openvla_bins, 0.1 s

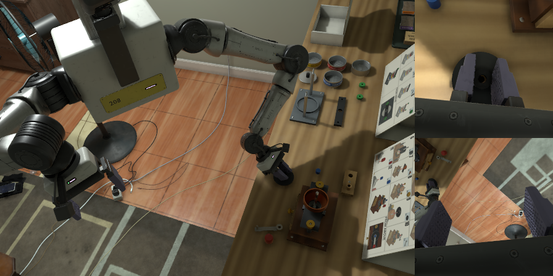R -223 118 735, 38 64 67, -84 54 -4, 94. L 286 132 1346, 73 66 18, -53 71 -46, 23. Camera 1202, -14 -61 -78

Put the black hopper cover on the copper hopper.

128 128 128 128 128 128 255 128 126 126 128 128 128 0
